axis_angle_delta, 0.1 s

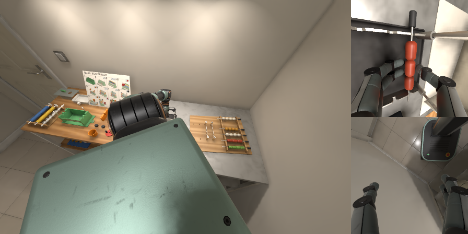R 224 -277 975, -3 -12 -99, -7 99 -12, 126, tips 0 -75 146, 12 74 147, -12 74 147. L 225 597 880, -24 -41 -88, -50 -73 47, 25, tips 0 21 146, 12 -20 147, -12 -20 146. Base. Head 66 52. Camera 82 70 1659, 25 55 -79, 91 -41 0

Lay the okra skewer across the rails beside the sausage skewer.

right position: 0.0 0.0 0.0
left position: 0.2 0.4 0.8; gripper: 2.5; thumb: 0.0 0.0 0.0; index: 0.0 -0.1 0.0; middle: 0.0 0.0 0.0
base: 0.0 0.0 0.0
head: -0.1 0.0
